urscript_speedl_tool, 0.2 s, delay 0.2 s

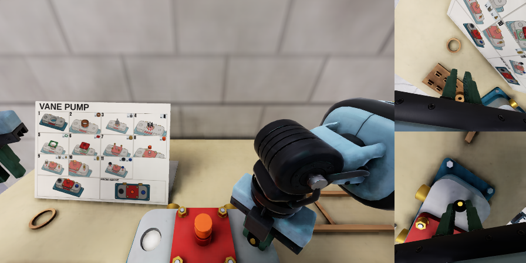R 116 323 135, 0 100 -1, 71 0 -70, 22. L -386 222 205, 0 100 1, 87 0 50, 14. Base. Camera 407, 0 51 86, 100 0 0

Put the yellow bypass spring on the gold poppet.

speedl(in_tool([0.059, 0.072, -0.061, -0.01, 0.00, 0.13]), a=5) # right
rq_move(174) # right
speedl(in_tool([0.000, 0.000, 0.000, 0.00, 0.00, 0.00]), a=5) # left
rq_move(223) # left
set_base([0.000, 0.000, 0.00])
